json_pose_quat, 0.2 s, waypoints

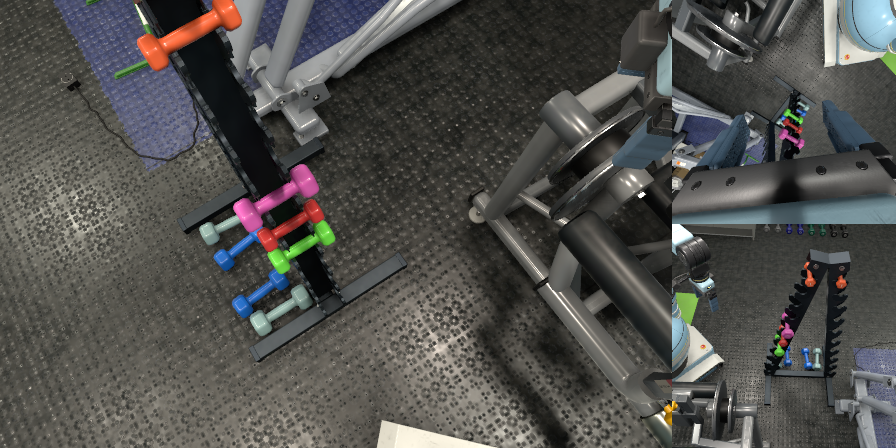R 169 -614 1277, 0 -2 -100, -1 100 -2, 92. Camera 357 -294 1739, 14 -31 -94, -97 -22 -7
{"arm": {"position": [0.169, -0.614, 1.277], "rotation": [0.002, 0.007, -1.000, 0.010], "gripper": 0.092}}

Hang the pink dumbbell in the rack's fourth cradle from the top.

{"arm": {"position": [0.191, -0.613, 1.248], "rotation": [0.007, 0.024, -0.999, 0.045], "gripper": 0.089}}
